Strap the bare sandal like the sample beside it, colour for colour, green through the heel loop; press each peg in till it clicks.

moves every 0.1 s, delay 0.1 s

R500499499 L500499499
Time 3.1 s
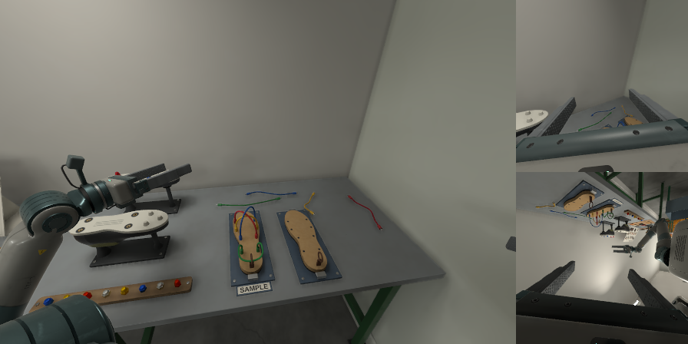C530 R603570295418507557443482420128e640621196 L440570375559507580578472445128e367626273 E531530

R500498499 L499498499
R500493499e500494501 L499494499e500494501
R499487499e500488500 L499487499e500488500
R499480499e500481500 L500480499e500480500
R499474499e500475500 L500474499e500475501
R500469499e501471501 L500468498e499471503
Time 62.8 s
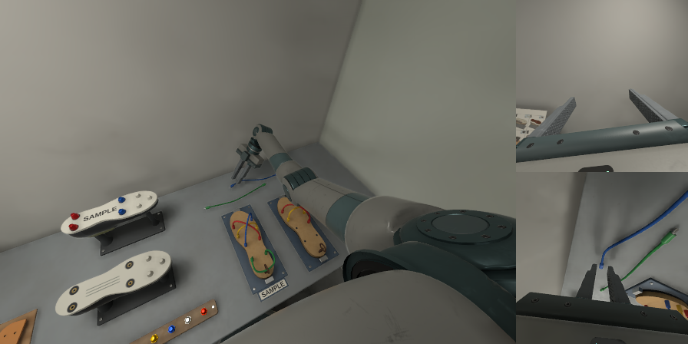C549 R472687399452582470567512427025e534622340 L341562259464507593589472537128e388619143 E473549

R498511500501500500500
R497515499
R497514498501500500497
R498510498
hold
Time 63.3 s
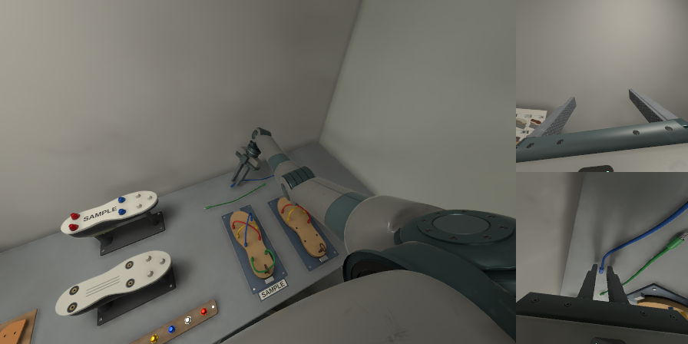C549 R471692399452582470567513427022e532621340 L341562259464507593589472537128e389619143 E473549

hold
R501500499
R501500499500500500495
hold
hold
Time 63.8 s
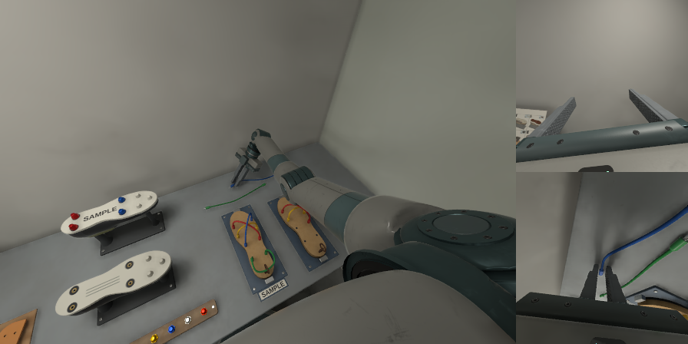C549 R471693399452583470567513427017e532621340 L341562259464507593589472537128e388619143 E473549

hold
R501499499500500500483
hold
hold
hold
hold
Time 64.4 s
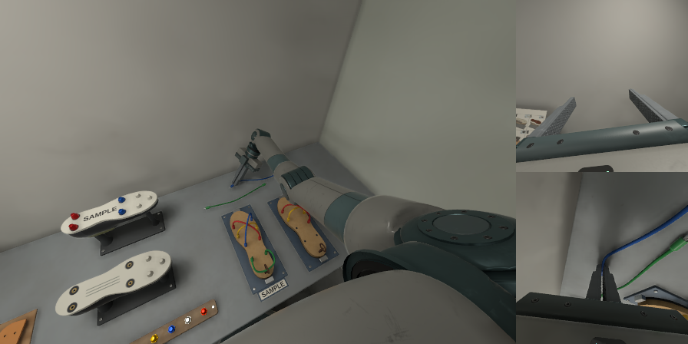C549 R471693399452583470567513427004e532620340 L341562259464507593589472537128e389619143 E473549

hold
R502495499
R502491498
R503487496501500500500
R504484493502500501500
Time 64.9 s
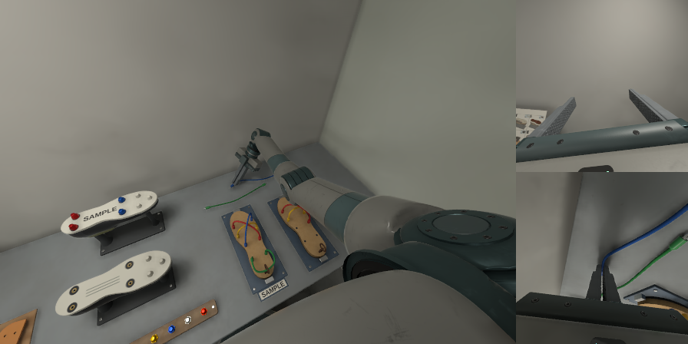C549 R471692399452583470567513427004e533622339 L341562259464507593589472537128e389619143 E473549

R507481488507498503500
R510479483511496505500
R512478479515494507500
R515477476520493508500
R517477473524491509500
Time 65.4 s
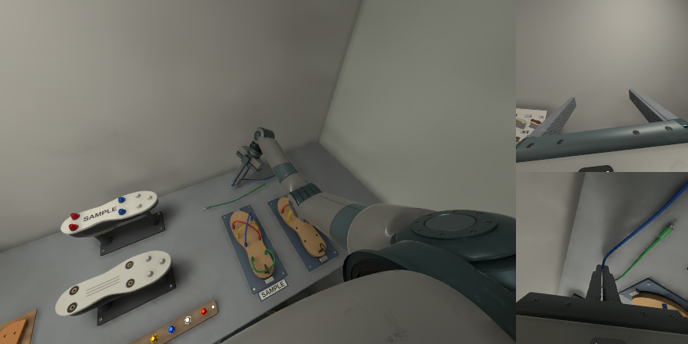C549 R474684393449584480569526433004e543636327 L341562259464507593589472537128e389619143 E473549

R520477468529489509500
R525477463532488508500
R531477457536487507500
R537477453538486505500
R542478450539486502500
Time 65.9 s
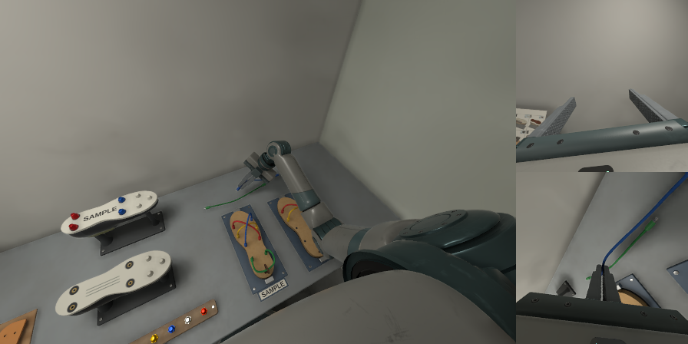C549 R483675379442581509573557463004e565651300 L341562259464507593589472537128e388619143 E473549

R546480449538487499500
R550483449538487496500
R554487451537488493500
R557490453537489490500
R559495455536490487500
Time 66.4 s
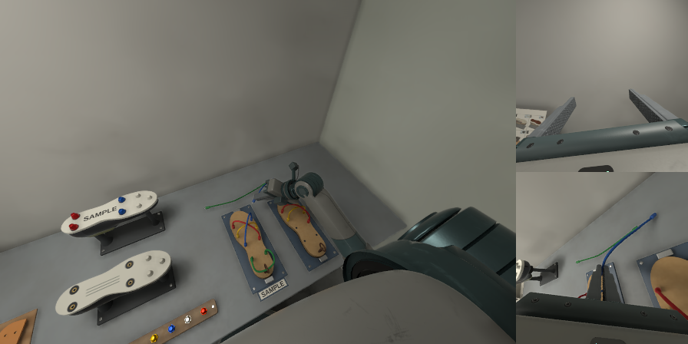C549 R503668359441570540579561510004e595650266 L341562260464507593589472537128e388619143 E473549

R561499457535491484500
R562505462534492480500
R561510466532493477500
R555515473528494476500
R547518479522496478500
